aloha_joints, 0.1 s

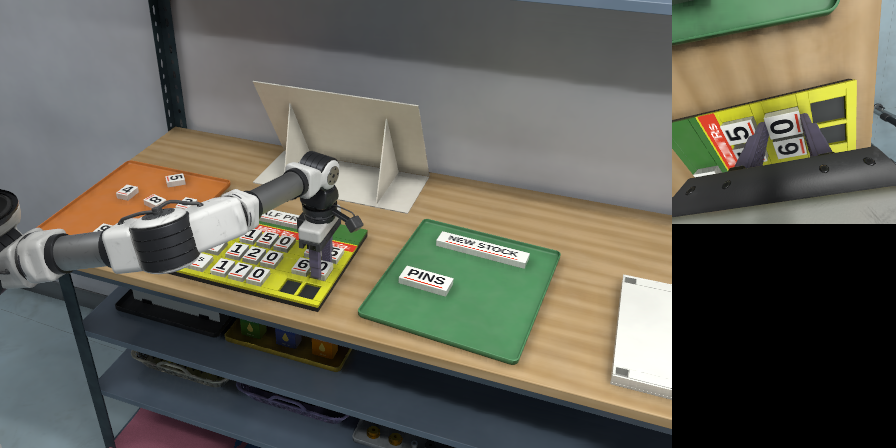R joints 59 107 -101 79 -71 83 78, 804 -200 920, 1 0 -100, -87 -50 -1, 45. Torso joints 593. Base. Camera 103 -1171 1801, 51 67 -55, 79 -61 -1
[1.022, 1.870, -1.755, 1.375, -1.241, 1.449, 1.354, 0.41, 0.593, 0.000, 0.000, 0.000]

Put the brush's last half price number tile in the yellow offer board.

[1.021, 1.864, -1.759, 1.377, -1.245, 1.443, 1.355, 0.32, 0.593, 0.000, 0.000, 0.000]
